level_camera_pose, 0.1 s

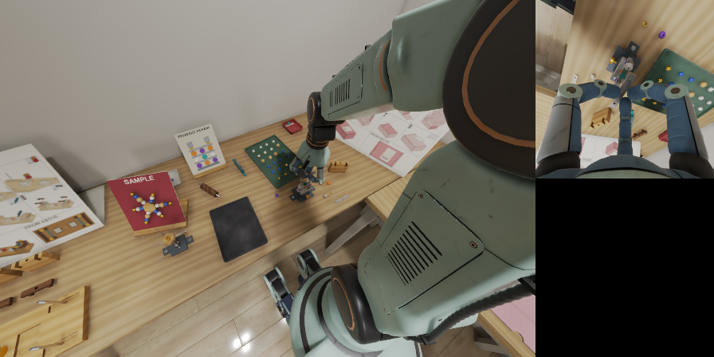R 133 489 357, 1 100 0, -48 0 88, 10, tips 0 -15 133, 10 7 132, -9 6 132. Base. Head -28 55. Camera 605, 0 82 57, 100 0 0
R533622339501600500452500588010t500500500i500500500m500500500 B500500500 E500500

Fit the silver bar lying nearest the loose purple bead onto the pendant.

R534623339497600498451500587007t500501499i499499499m501499499
